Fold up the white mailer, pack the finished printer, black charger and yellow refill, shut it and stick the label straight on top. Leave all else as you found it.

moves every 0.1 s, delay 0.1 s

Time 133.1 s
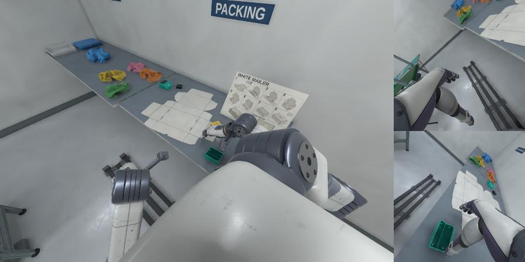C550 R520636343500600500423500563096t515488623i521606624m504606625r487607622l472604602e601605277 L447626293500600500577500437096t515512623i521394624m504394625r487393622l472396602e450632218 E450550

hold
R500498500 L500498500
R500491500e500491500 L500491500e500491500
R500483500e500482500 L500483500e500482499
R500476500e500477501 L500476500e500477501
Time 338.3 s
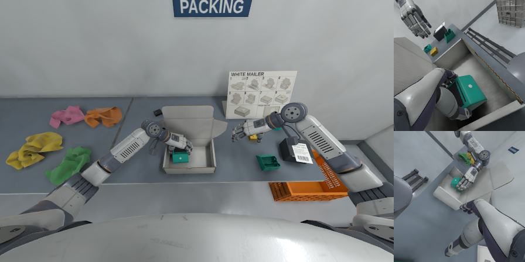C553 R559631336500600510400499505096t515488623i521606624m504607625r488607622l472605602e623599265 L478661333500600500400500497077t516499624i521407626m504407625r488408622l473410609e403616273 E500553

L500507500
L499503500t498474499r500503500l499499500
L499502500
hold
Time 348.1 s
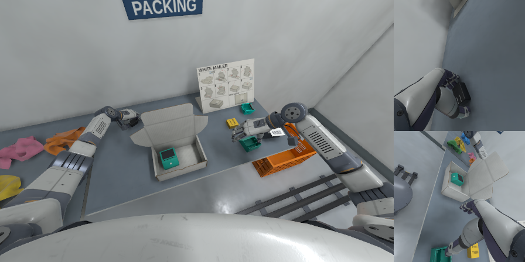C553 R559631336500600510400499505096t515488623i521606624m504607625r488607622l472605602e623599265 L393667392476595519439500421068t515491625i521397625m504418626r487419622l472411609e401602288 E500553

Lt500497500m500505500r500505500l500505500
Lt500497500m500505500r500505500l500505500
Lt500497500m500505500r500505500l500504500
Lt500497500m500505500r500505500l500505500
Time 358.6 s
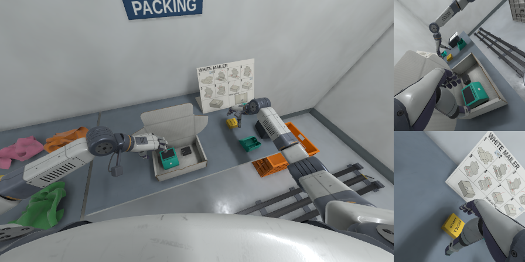C553 R557654391500600500464500593096t515490624i521604625m504605625r488605622l472603603e591609291 L450631314504599511410509458062t515492624i521414625m504414625r487414621l473411609e365578245 E500553

L492500496
R501501501
R501500500500500500500
hold
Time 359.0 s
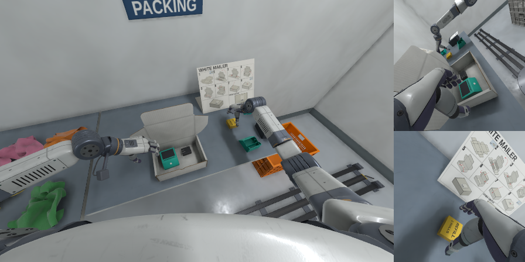C553 R557654393500600500467500594096t515490624i521604625m504605625r488605622l472603603e589609292 L448631313505599510410509458062t515492624i521414625m504414625r487414621l473411609e364575244 E500553

R499506500500502500500t500507501i500494501m500494500r500495500l500498501
R499517499500505500500
R499526499500505500500i500494500m500494500r500495500
R499528499500503500500i501496499m500494500r500495500
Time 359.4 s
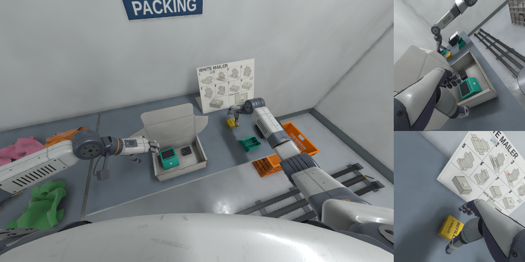C553 R557659393500600500471500596089t515495624i520598626m504600625r488600622l472602604e587611291 L448631313504599510410508458062t515492624i521414625m504414625r487414621l473411609e364575244 E500553

R500521500i501496500m500494500r500495500
Rt500497500i500495500m500495500r500495500l500503498
R500502500t500495499i500494500m500495500r500495500
Rm500495500r500495500
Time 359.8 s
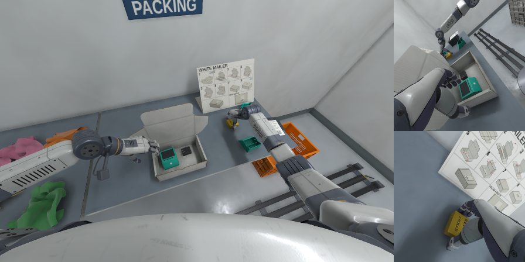C553 R557666393500600500473500596082t515496625i521593625m504593625r488595622l472603603e586612291 L448631313504599510410508458062t515492624i521414625m504414625r487414621l473411609e364575244 E500553

Ri500495500m500495500r500495500l500501500
Ri500494500m500495500r500495500
Rt500499500i500494500m500495500r500495500
Ri500495500m500495500r500495500
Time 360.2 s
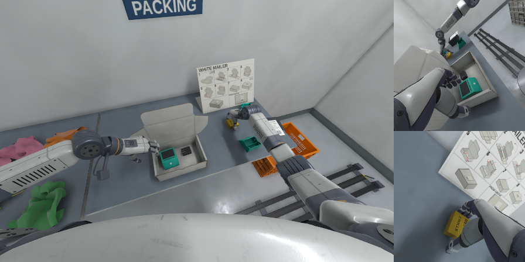C553 R557666393500600500473500596079t515492624i521585625m504586625r488588622l472605602e586612291 L448631313504599510410508458062t515492624i521414625m504414625r487414621l473411609e364575244 E500553

Ri500495500m500495500r500495500
Ri500495500m500495500r500495500
Ri500495500m500495500r500495500
Ri500495500m500495500r500495500
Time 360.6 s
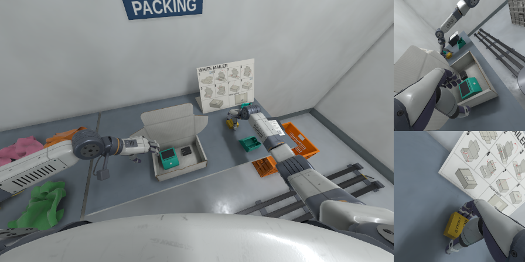C553 R557666393500600500473500596073t515492624i521579625m504580625r488581622l472604602e586612291 L448631313504599510410508458062t515492624i521414625m504414625r487414621l473411609e364575244 E500553

Ri500495500m500495500r500495500
Ri500495500m500495500r500495500
Ri500495500m500495500r500495500
Ri500495500m500495500r500495500
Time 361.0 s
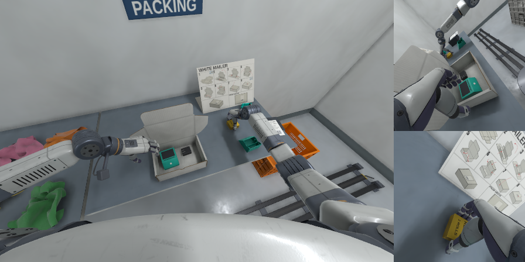C553 R557666393500600500473500596068t515492624i521574625m504575625r488576622l472604602e586612291 L448631313504599510410508458062t515492624i521414625m504414625r487414621l473411609e364575244 E500553

Ri500495500m500495500r500495500
Ri500495500m500495500r500495500
R500492500i500495500m500495500r499495500
R500477500i500495500m500495500r499495500
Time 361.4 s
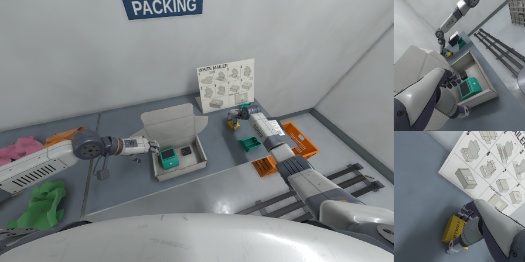C553 R557666393500600500473500596062t515492624i521568625m504569625r488570622l472604602e586612291 L448631313504599510410508458062t515492624i521414625m504414625r487414621l473411609e364575244 E500553

R503464497i500495500m500495500r500495500
R509459490i500495500m500495500r500495500
R516461482i500495500m500495500r500495500
R521465475i500495500m500495500r500495500
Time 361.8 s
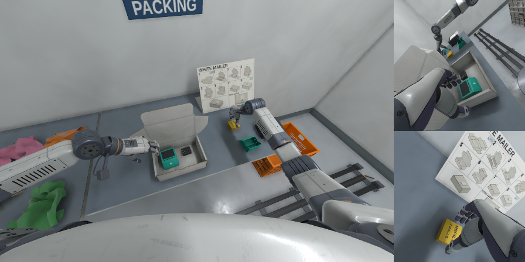C553 R560649389500600501473500596055t515492624i521561625m504562625r487563622l472604602e594610288 L448631313505599510410508458062t515492624i521414625m504414625r487414621l473411609e364575244 E500553

R521471469i500495500m500495500r500495500
R519477463499501500500i500495500m500495500r500495500
R516483458499503500500i500495500m500495500r500495500
R515486455500505500500i500494500m500495500r500495500
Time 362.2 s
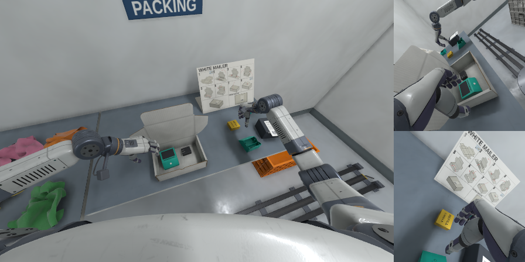C553 R567640376500600500474500596050t515492624i521556626m504557625r487558622l472604602e606610277 L448631313505599510410508458062t515492624i521414625m504414625r487414621l473411609e364575244 E500553

R515489455500507500500i500495500m500495500r500495500
R515492454499509501500t500504501i500498499m500499499r500495500
R514495456499510501500t500511502i500496498m500498499
R514497458499510500500t500505500i500499500m500498500l500497502
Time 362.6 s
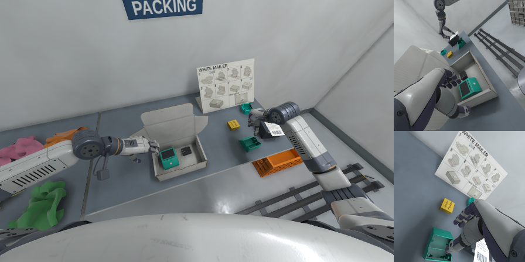C553 R574635355500600501486499599041t515495625i521550625m504553625r487551622l472604602e616609261 L448631313505599510410508458062t515492624i521414625m504414625r487414621l473411609e364575244 E500553

R511499468500508500500
R505500484t500499499l500497502
R501500496t500502500l500496502
Rt500504500
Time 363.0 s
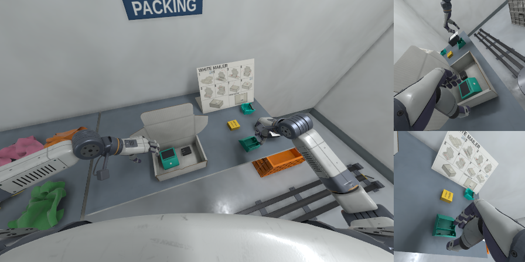C553 R577634347500600501493499600037t515498625i521550626m504550625r487551622l472601604e619608253 L448631313504599510410508458062t515492624i521414625m504414625r487414621l473411609e364575244 E500553

R500501501l500497502
Rt500503500
Rt500504500l500498501
Rt500505500l501495502
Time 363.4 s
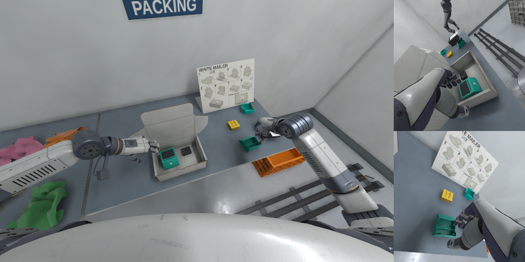C553 R577635347500600501493499600033t515502625i521550626m504550625r487551622l472596606e619608253 L448631313504599510410508458062t515492624i521414625m504414625r487414621l473411609e364575244 E500553

R501500500l500495502
Rt500507500
Rt500509500l500496501
Rt500510500l501493501
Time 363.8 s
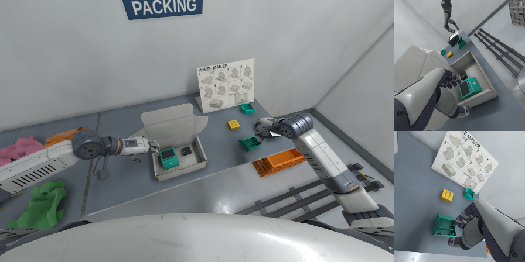C553 R578634347500600501493499600026t515509625i521550626m504550625r487551622l472591608e620608253 L448631313504599510410508458062t515492624i521414625m504414625r487414621l473411609e364575244 E500553

Rt500511500
Rt500510500l500494500
Rt500510500l500496500
Rt500509500l500496500
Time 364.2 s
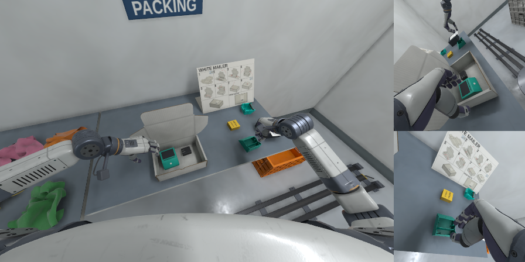C553 R578635347500600501493499600013t515523625i521550626m504550625r487551622l473582609e620608253 L448631313504599510410508458062t515492624i521414625m504414625r487414621l473411609e364575244 E500553

Rt500508500l500495500
Rt500508499i500503500m500505500r500505500l499489500
R499501503t499494500i500521500m500517500r500521500l500494500
R497503507499499500500t499480500i500533500m500528501r500528500l500509500
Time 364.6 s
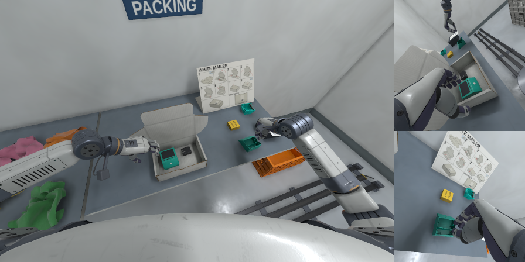C553 R578635347500600501493499600006t516531624i521550626m504553625r487553622l472574609e619608253 L448631313504599510410508458062t515492624i521414625m504414625r487414621l473411609e364575244 E500553

R495505510499498500500t500468500i500544499m500538500r500533501l500520498
R495505510500497500500t501467499i500537498m500540500r500538500l499525494
R496505510r500524501l500517494
R496504510501498500500t500486498m500515499r500517498l501510496
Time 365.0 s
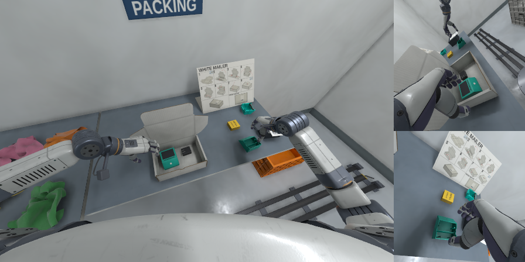C553 R576637351500600500490500600086t515497625i521599626m504597626r487597623l472596606e617610257 L448631313504599510410508458062t515492624i521414625m504414625r487414621l473411609e364575244 E500553

R495505511500498500500i500505499
R494505512500497500500l500502499
R494506513l499502499
R494506514500498500500
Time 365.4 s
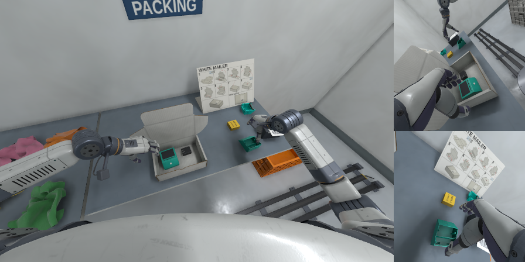C553 R573639356500600500487500599096t515488623i521606624m504606625r487607621l472603603e614611261 L448631313504599510410508458062t515492624i521414625m504414625r487414621l473411609e364575244 E500553

R493507514500497500500
R494507515501497500500
R494507514501497500500
R494506514500497500500
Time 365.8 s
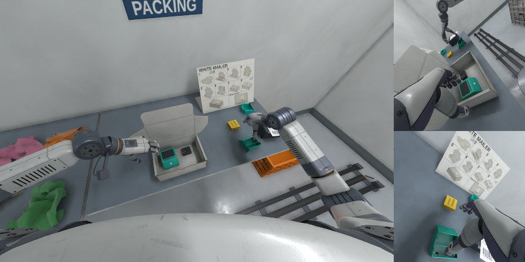C553 R571642362500600500483500599096t515488623i521606624m504606625r487607621l472604602e611612266 L448631313504599510410508458062t515492624i521414625m504414625r487414621l473411609e364575244 E500553

R494506514500497500500
R493507514500497500500
R494507514500497500500
R494506514
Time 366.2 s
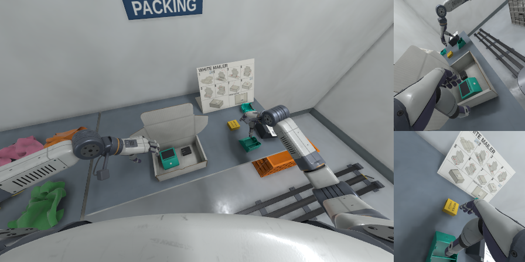C553 R568645368500600500478500598096t515488623i521606624m504606625r487607621l472604602e607612271 L448631313504599510410508458062t515492624i521414625m504414625r487414621l473411609e364575244 E500553

R494506514500498500500
R494507514500497500500
R493507514501497500500
R493507514501497500500
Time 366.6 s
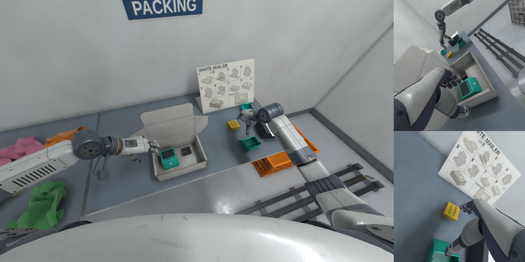C553 R565647374500600500475500597096t515488623i521606624m504606625r487607621l472604602e603613276 L448631313504599510410508458062t515492624i521414625m504414625r487414621l473411609e364575244 E500553

R494506514500497500500
R494506515500497500500
R494507514500497500500
R494507513500497500500
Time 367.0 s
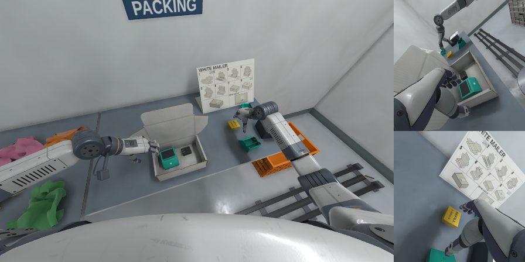C553 R563650379500600500471500596096t515488623i521606624m504606625r487607621l472604602e599612281 L448631313504599510410508458062t515492624i521414625m504414625r487414621l473411609e364575244 E500553

R495505512
R495504511501498500500
R496504510
R496505510500498500500
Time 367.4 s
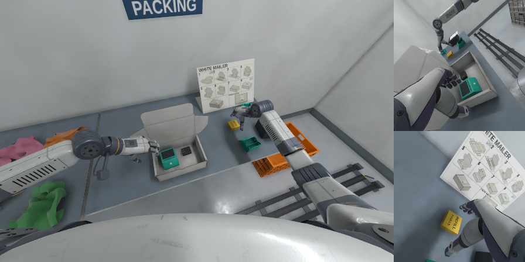C553 R561652384500600500468500595096t515488623i521606624m504606625r487607621l472604602e596611285 L448631313504599510410508458062t515492624i521414625m504414625r487414621l473411609e364575244 E500553

R495505510500498500500
R495505510500498500500
R497503507
hold
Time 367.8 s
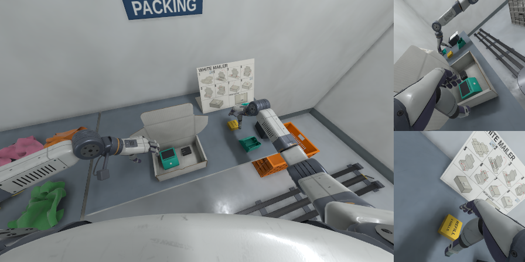C553 R559654388500600500465500594096t515488623i521606624m504606625r487607621l472604602e593610288 L448631313504599510410508458062t515492624i521414625m504414625r487414621l473411609e364575244 E500553

hold
hold
hold
R502511501500502500500t500504501i500495501m500495500r500495500l501497502
R504523501500503500500
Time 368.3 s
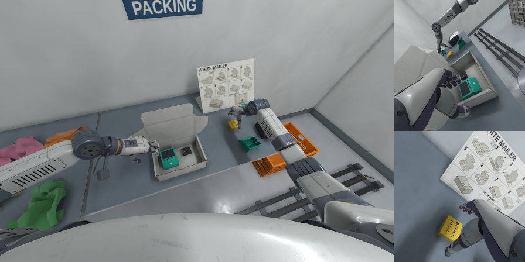C553 R559654389500600500465500594096t515488623i521606624m504606625r487606621l472604602e592611288 L448631313504599510410508458062t515492624i521414625m504414625r487414621l473411609e364575244 E500553

R503529500t500505501i500493501m500495500r500495500
R502526500500501500500t500507500i500494500m500495500r500495500l500497501
R500516500t500506500i500495500m500495500r500495500l500498501
R500506500t500505500i500495500m500495500r500495500
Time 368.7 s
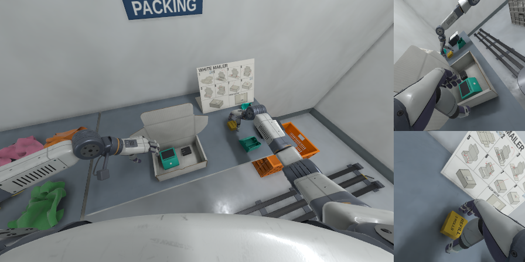C553 R560665389500600500468500595087t515496624i521597625m504599625r487599621l472600605e590613287 L448631313504599510410508458062t515492624i521414625m504414625r487414621l473411609e364575244 E500553

Rt500506500i500495500m500495500r500495500l500502499
Rt500506500i500495500m500495500r500494500l500500501
Rt500506500i500495500m500495500r500494500
Rt500506500i500495500m500495500r500494500
